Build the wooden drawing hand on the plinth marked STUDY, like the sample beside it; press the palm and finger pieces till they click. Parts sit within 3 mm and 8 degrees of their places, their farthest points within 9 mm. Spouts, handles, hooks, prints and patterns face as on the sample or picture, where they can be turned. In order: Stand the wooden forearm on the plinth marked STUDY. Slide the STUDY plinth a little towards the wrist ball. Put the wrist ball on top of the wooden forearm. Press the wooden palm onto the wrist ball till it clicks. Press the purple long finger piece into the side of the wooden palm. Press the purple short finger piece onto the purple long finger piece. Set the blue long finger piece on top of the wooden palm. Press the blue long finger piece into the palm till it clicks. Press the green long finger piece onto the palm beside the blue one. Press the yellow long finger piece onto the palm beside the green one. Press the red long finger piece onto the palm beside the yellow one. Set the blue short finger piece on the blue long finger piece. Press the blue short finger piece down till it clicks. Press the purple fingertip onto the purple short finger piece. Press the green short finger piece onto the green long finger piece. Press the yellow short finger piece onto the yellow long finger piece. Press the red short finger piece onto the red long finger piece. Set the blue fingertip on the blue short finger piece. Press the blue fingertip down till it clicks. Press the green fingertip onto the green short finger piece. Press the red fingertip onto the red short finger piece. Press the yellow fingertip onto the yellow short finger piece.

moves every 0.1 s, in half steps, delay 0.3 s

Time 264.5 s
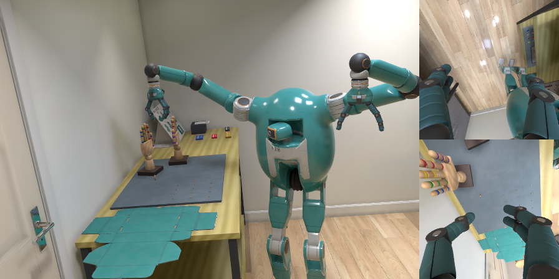C514 R423587734502600493593496463050t500466645i512533647m488533646e474554785 L627590603500600500410500544126t500575645i512426647m488426647e689564630

done
